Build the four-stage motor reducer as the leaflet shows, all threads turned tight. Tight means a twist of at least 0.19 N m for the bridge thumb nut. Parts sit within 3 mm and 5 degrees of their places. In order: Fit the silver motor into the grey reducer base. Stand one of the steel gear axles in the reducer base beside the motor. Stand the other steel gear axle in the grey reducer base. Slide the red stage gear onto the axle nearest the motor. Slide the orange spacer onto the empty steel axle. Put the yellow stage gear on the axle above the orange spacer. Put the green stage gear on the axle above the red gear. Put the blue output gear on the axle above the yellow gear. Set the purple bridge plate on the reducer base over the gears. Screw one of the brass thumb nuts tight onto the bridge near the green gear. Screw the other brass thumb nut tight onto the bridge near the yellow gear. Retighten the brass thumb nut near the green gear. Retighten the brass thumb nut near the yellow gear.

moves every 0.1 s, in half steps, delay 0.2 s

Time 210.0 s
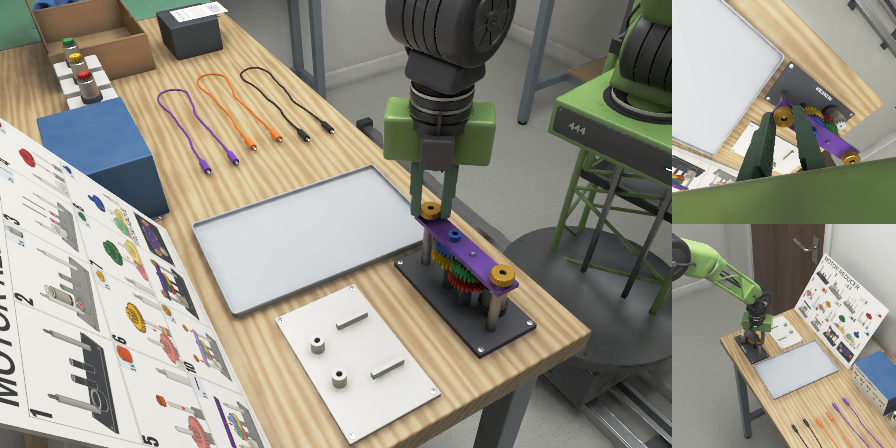C541 R524609374500600500598500480024e581460427

R502500500500532500500
hold
hold
hold
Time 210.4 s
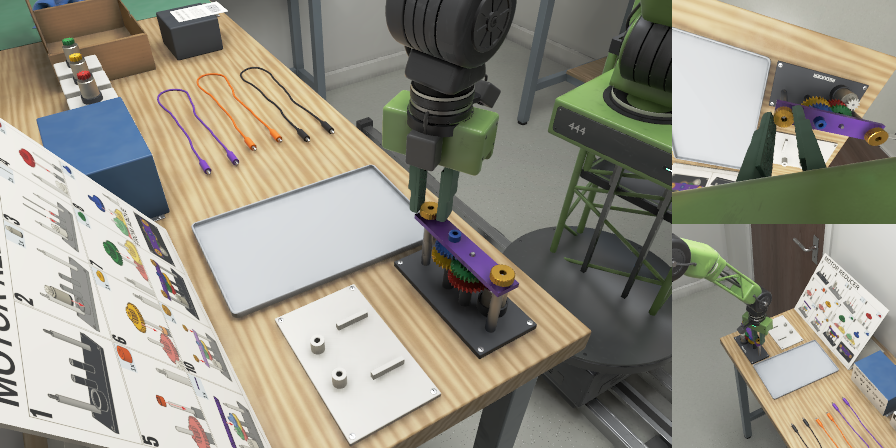C541 R524609374500600500584500447023e582460427

hold
R500500500500500500510
R500500500500500500509
hold
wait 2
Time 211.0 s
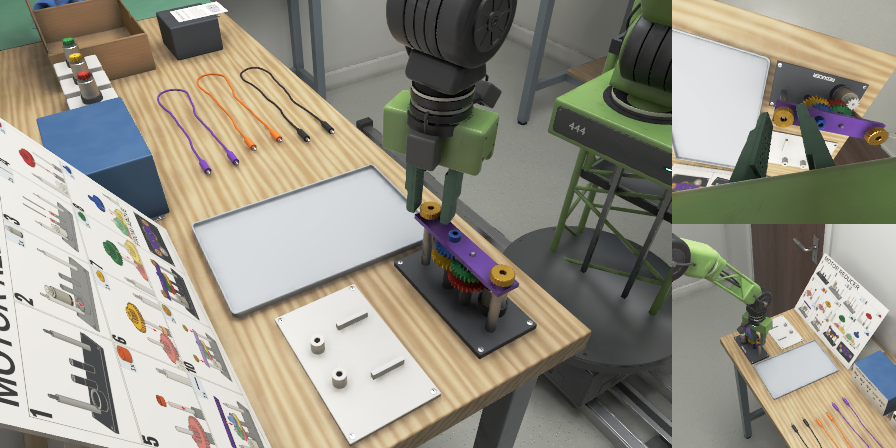C541 R524609374500600500584500446032e582460427

hold
R500486500
R500468500500500500528
R502446500
R500434500
R500426500
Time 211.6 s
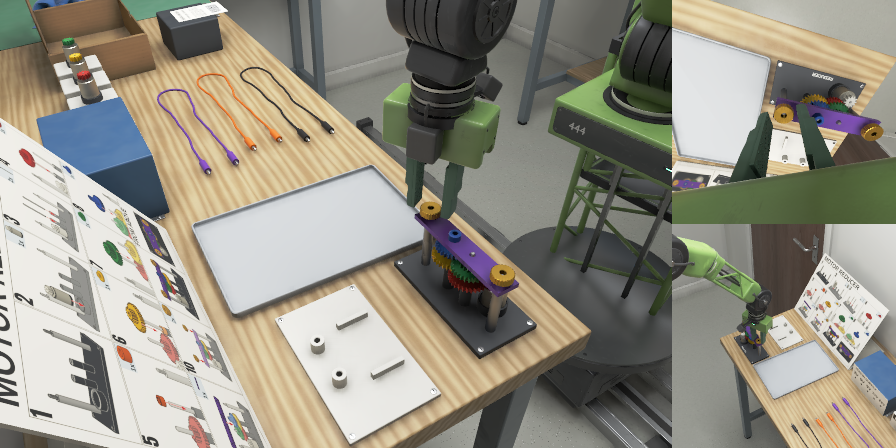C541 R524607374500600500584500446032e583458428

R500426500
R500438500
R500454500
R500478500
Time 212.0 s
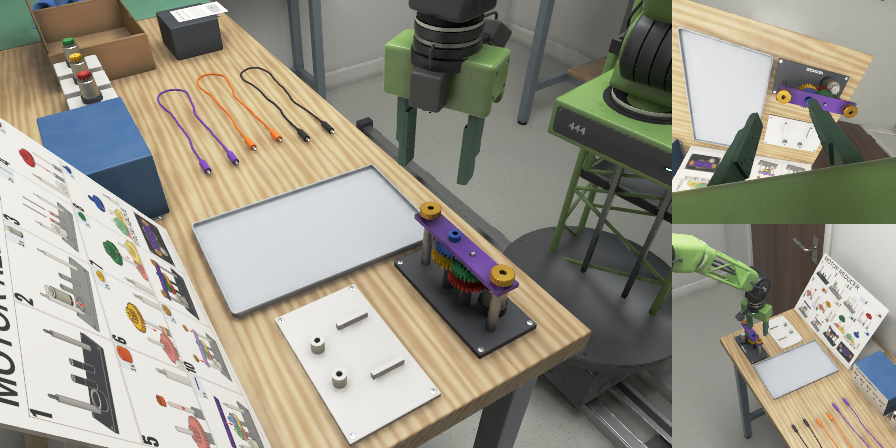C541 R524592374500600500584500446060e590453435

R500492500
hold
hold
hold
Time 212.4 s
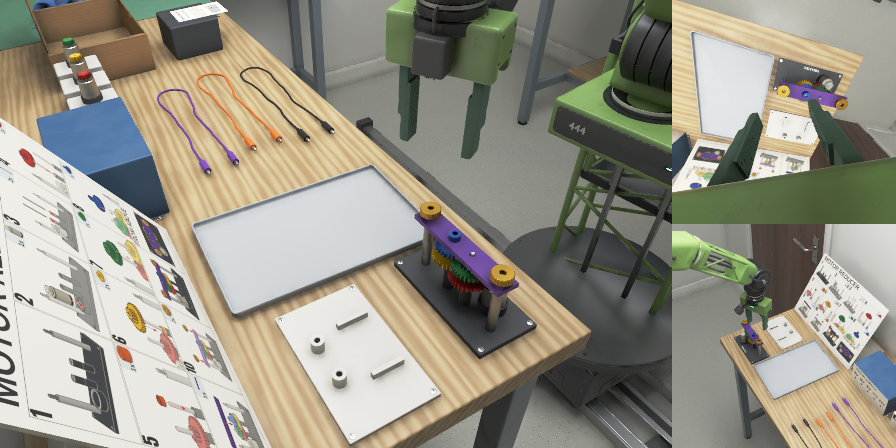C541 R525584374500600500584500446060e593452437

hold
hold
hold
hold
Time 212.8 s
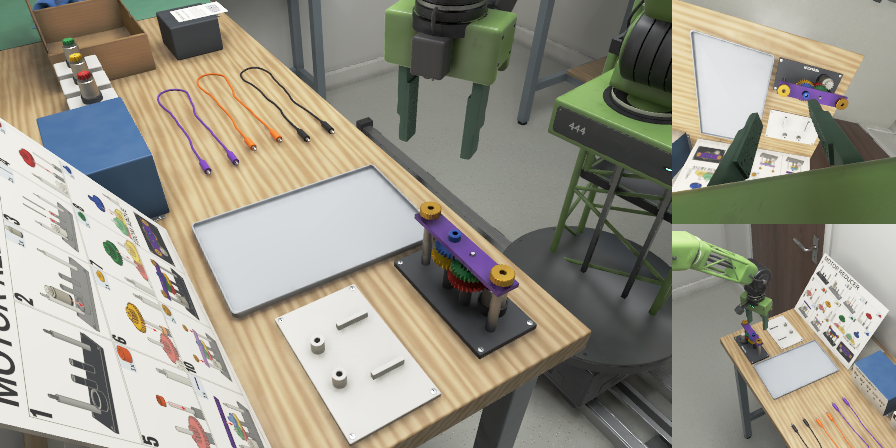C541 R524584374500600500584500446060e593452437

hold
hold
hold
hold
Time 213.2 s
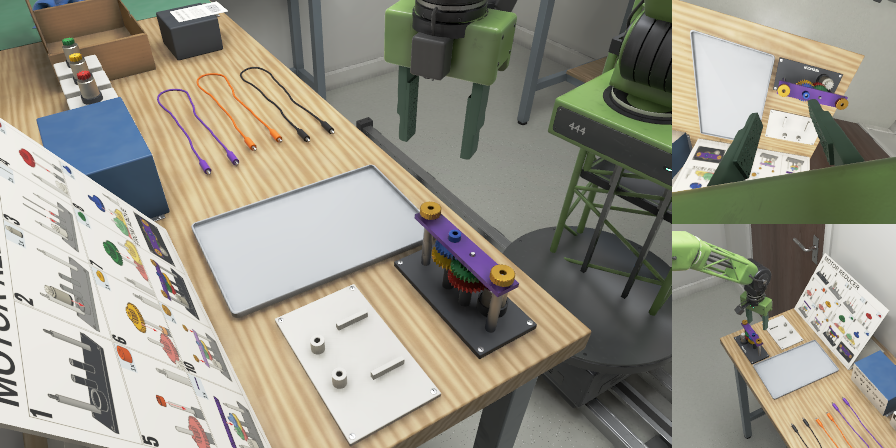C541 R524584374500600500584500446060e593452437

done
